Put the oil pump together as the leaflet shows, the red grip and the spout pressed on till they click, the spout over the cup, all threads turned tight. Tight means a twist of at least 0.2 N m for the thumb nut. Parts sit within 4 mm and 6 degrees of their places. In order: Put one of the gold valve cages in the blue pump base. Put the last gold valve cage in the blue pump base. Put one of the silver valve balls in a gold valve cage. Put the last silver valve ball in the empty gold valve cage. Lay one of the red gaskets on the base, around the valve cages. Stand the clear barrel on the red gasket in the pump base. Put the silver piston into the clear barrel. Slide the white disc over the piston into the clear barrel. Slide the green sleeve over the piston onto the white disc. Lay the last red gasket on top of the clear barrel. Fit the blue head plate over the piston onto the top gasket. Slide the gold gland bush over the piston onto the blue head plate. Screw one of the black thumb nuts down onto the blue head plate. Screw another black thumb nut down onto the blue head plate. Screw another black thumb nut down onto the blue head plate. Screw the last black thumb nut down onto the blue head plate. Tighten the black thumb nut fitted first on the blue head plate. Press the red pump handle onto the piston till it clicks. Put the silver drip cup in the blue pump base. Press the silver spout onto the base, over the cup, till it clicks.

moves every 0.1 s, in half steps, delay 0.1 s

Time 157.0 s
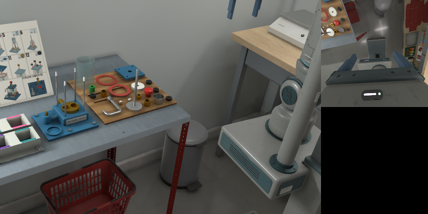C533 R591627616501600500588499548110e637565540

hold
B500500502
B499500508
B498500518
B496500529
B495500538
R499500499 B494500545
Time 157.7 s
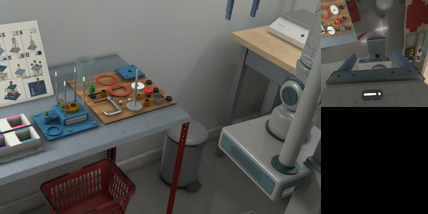C533 R588628613501600500586499551110e637565539

B493500552
B492500560
B491499567
B490499573
B490499578
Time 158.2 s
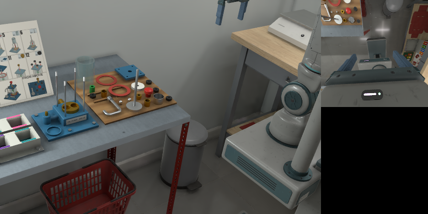C533 R575628598501600500575499566110e637565535

R499500498 B489499582
B489499586
B488499588
B488499590
B488499591
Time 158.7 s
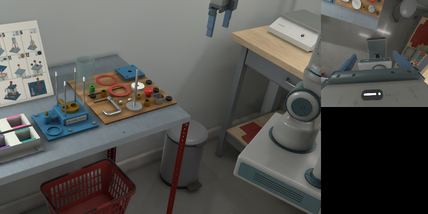C533 R561628571501600500553499585110e638565528

B488499590
B488499589
B488499586
B489499584
B490499579
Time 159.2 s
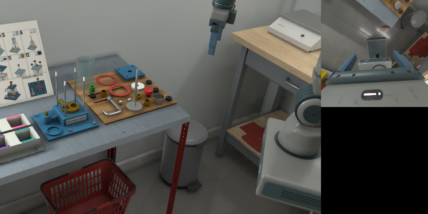C533 R556628538501600501525499597110e642565521

B491499574
B491499568
B492499561
B492499554
R499500502 B494499546
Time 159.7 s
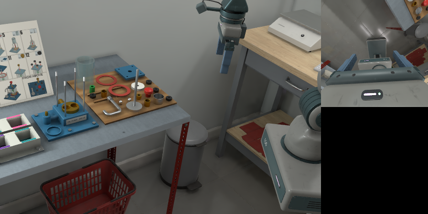C533 R558628514500600501502499600110e646565517

B495499538
B496499529
R499500502 B497499520
B499500510
B502500503
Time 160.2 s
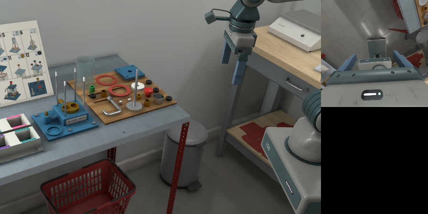C533 R563628499500600501487499599110e649565515

R497500501 B509500500
B520500500
B531500501
B541500502
B550500502
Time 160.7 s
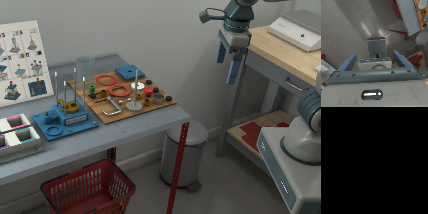C533 R558627499500600501487499599110e643565514

B558500502
B564500502
B569500502
B572500501
B574500501
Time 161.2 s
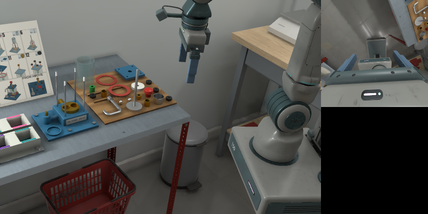C533 R531627495500600501487499599110e614565510

B574500500
B572500500
B568500500
B562500500
B555500500
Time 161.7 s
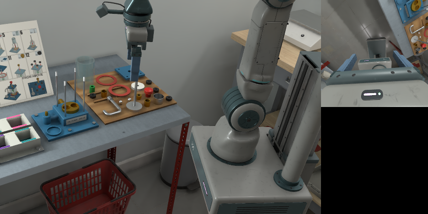C533 R494628490500600501487499599110e578565505

B548500500
B539500500
B529500500
B517500500
hold
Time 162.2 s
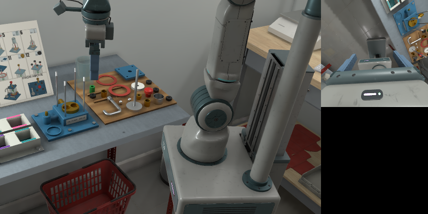C533 R469628486501600501487499599110e555565502

hold
hold
hold
hold
hold
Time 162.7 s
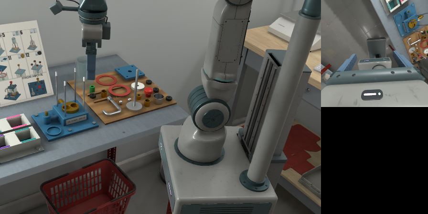C533 R467627486500600501486499599110e554565502

hold
hold
E497500
E482500
E455501
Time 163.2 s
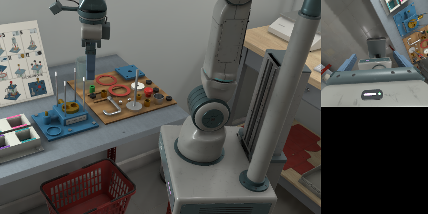C533 R467627486500600501487499599110e554565502

E421502
E388503
E362504
E347504
E343504
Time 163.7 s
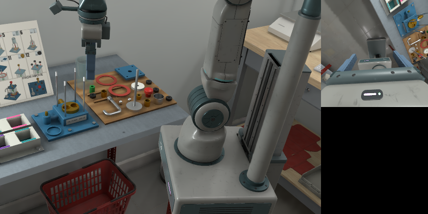C533 R467627486500600501487499599110e554565502

E352503
E373503
E404502
E441502
hold
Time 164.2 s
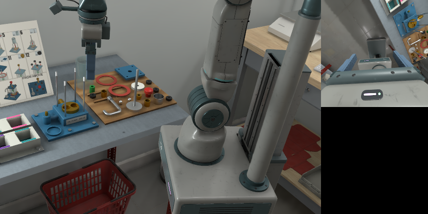C533 R467627486500600501487499599110e554565502

hold
hold
hold
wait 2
R500510514
R500522531
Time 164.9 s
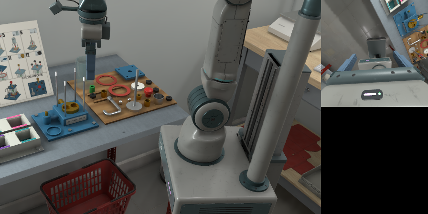C533 R467627486500600501487499599110e554565502

R498544562500502497500
R498560588501502496460
R497576606501504496460
R497578612501504496460
R498580613501504496460
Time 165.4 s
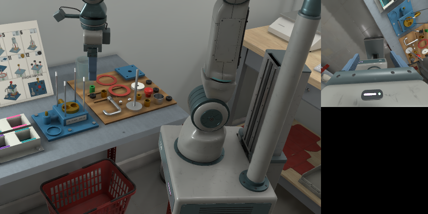C533 R467639502503600501488499599077e552565503

R498580613501502496468
R499580613501502496500
R498578613501502496500
R497578612501504496500
R497578612
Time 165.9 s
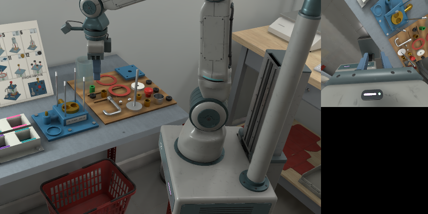C533 R467659531507600501490500600036e540566506

R497578612500502497500
R498580613501502496500
R496580613501504496500
R497580612
R497578612501504499500
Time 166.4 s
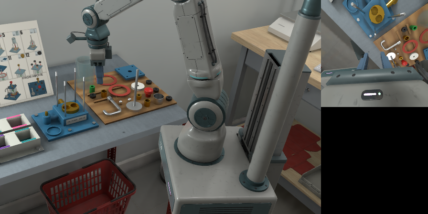C533 R466679559511599500493500600036e519572515

R498578613501504496500
R497578612
R498580610501502496500
R498574599
R497566583501502499500
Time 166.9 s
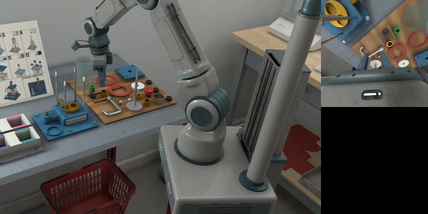C533 R466699587514599500495501600036e501586533

R496550555501502499500
R498534531
R497516511
hold
hold
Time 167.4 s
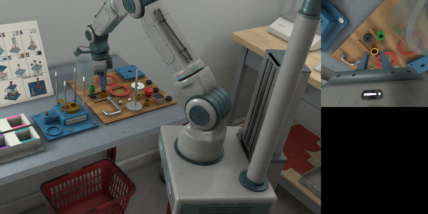C533 R466711600516599500496500600036e495597544

hold
hold
R501516501
R503534500
R503540500
R500530500
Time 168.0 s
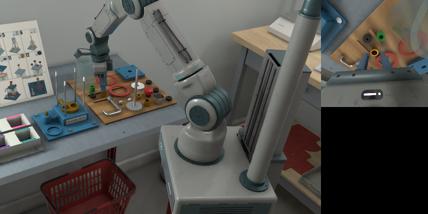C533 R466714600515599501496500600036e494598544

R500514500501500501500
hold
R501500499
hold
R500500500500500500485
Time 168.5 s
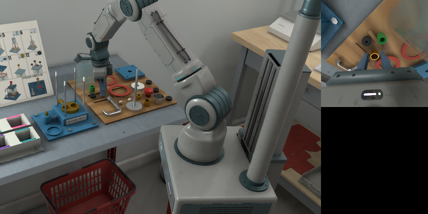C533 R466718600515599501496500600036e493600545

hold
hold
hold
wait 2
R500484500
R500462500
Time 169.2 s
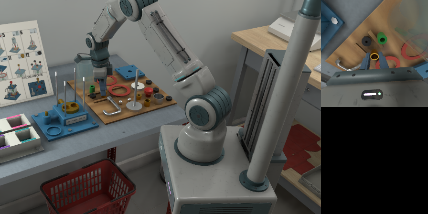C533 R466718600515599501496500600024e493600545

R500426500
R497398494500498500500
R487384476500490500500
R475388454499480499500
R462402433499472499500
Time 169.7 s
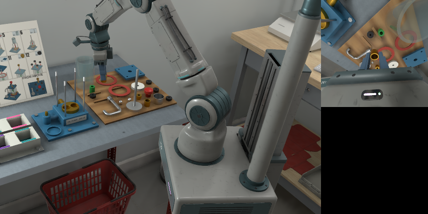C533 R464696597515599502492499600024e500590539

R454416421499466499500
R451426416500464500500
R449428414500464500500
R451428416500462500500
R451432419500464500500
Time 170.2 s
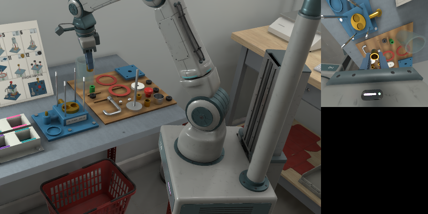C533 R453676577514599506463500593024e507580526

R455454426500468500500
R462484435499472499500
R474534458499480499500
R486574478500490500500
R493602490500496500500
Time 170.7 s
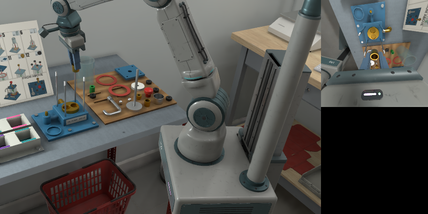C533 R444672562513599509442500582024e508578519

R497610497
R500608500
R500596500
R499570499
R499544499
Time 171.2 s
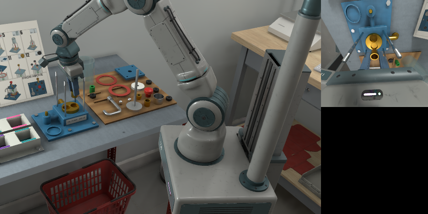C533 R443698561513599509441500581024e497585522

R501520499
hold
hold
hold
hold
R500508500
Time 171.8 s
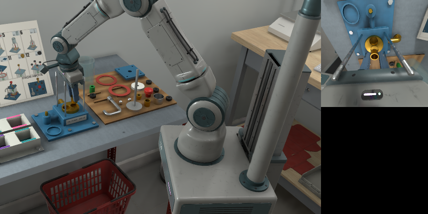C533 R443702561513599509441500581024e495588523

R501518501
R501524501
R500522500499500501500
R499518499
R500514500
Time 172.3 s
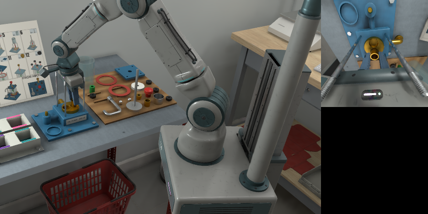C533 R443707561512599508441500581024e493589524

R500510500
hold
R500500500
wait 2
R500500500500500500510
R500500500500500500508
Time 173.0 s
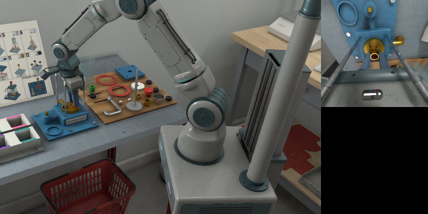C533 R443708561512599508441500581024e492590524

hold
hold
R500490500
R500474500
R500448500
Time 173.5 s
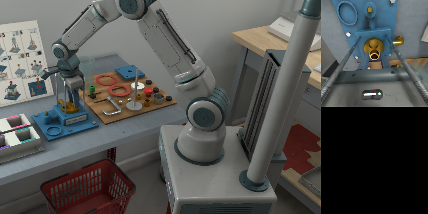C533 R443708561512599508441500581032e492590524

R500420500
R500398500
R501390501
R506392503
R511398506500500500500
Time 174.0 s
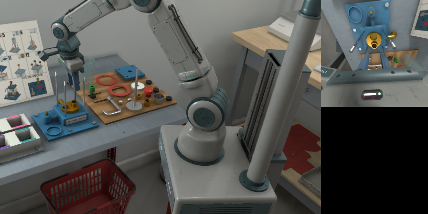C533 R443691561512599508441500581032e502582521

R534416514497500503500
R568444530496500507500
R600474544493500510500
R614494552490500513500
R618506554490500513504
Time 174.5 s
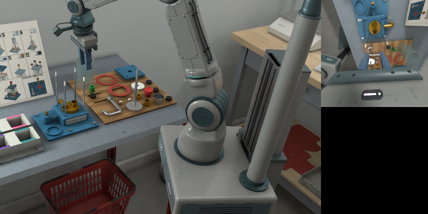C533 R455670567508600506441500581032e517573520

R619510552490500513500
R618510551492500511500
R618508551490500513500
R617514552492500511500
R615524551492500511500
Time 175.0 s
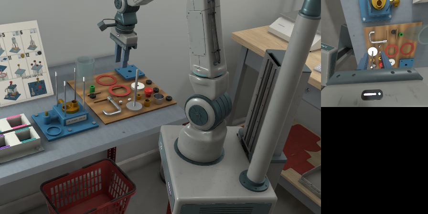C533 R482672578497600498441500581036e534569521

R600548544493500510500
R575574534494500506500
R548598522497500503500
R527610512
R518610507
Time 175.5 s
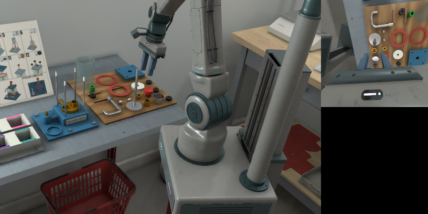C533 R507686589488599491441500581036e535571530

R514602505
R510584504
R507558504
R504532501
hold
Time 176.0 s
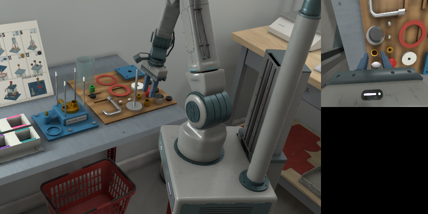C533 R510709590488599491441500581036e529579546

R500502500
hold
hold
hold
R499508499
R499520499
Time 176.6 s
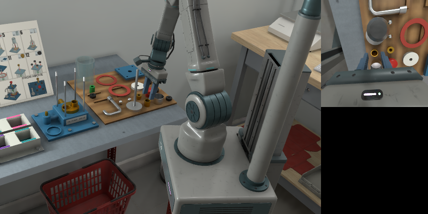C533 R511711590488599491441500581036e528579547

R500530500
R500532500e488518521
R501526499
R499518499
R500508500
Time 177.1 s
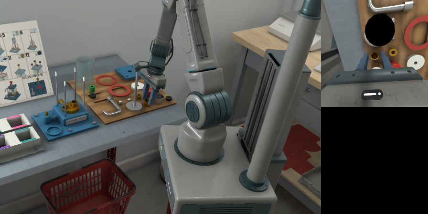C533 R510717590488599491441500581036e526583551

hold
hold
R500500500500500500485
hold
hold
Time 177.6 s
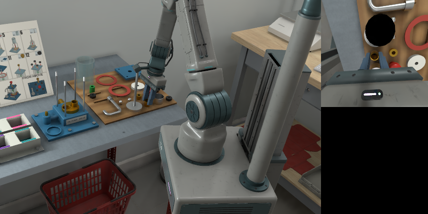C533 R510718590488599491441500581024e526583552

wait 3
R500482500
R500460500
R500422500
R501392499
R500370500
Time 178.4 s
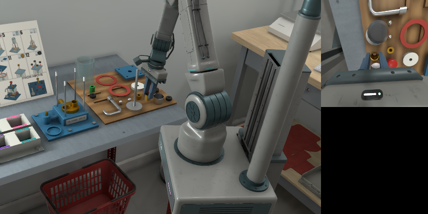C533 R510708590488599492441500581024e528579547

R499366499
R489366494
R473376488
R442404474
R410440460
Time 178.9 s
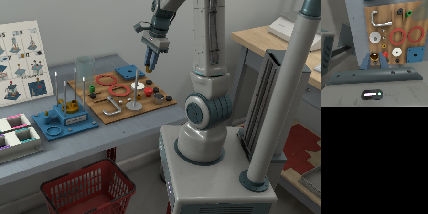C533 R507675589488599492442500581024e538569526

R386472448
R376490443
R373498441
R373500441
R373500441
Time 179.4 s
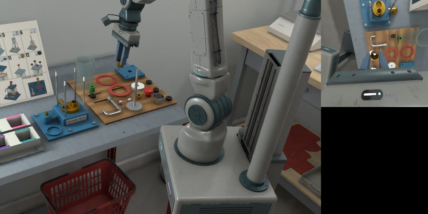C533 R478670576489599492442500581024e535568521

R373498441
R373500441
R376506443
R391528449
R409556459
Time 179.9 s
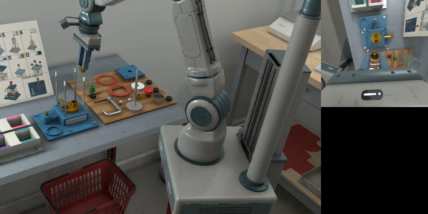C533 R450670563489599492442500581024e521573521

R443588472
R472604486
R494610497
R500600503
R503576503
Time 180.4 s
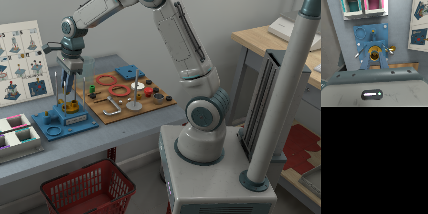C533 R436693556489599492441500581024e505581525

R501548501
R501522499
hold
hold
hold
hold
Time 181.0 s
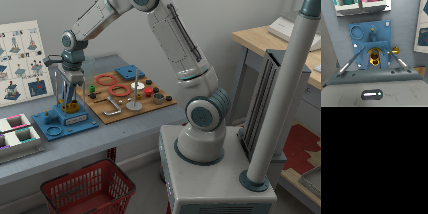C533 R436702556488599492441500581024e500585528

R500506500
R500516500
R500522500
R500522500
R500518500
R500516500
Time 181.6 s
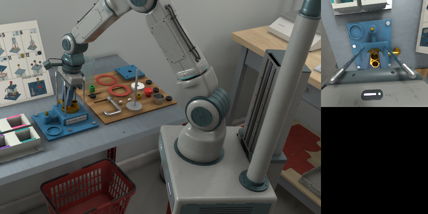C533 R436706556488599492441500581024e499587529

hold
R500504500
hold
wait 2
R500500500500500500510
R500500500500500500508
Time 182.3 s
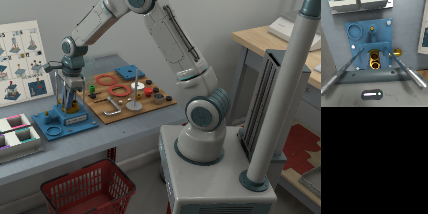C533 R436708556488599492441500581024e498588530

hold
hold
R500490500
R500472500
R500444500
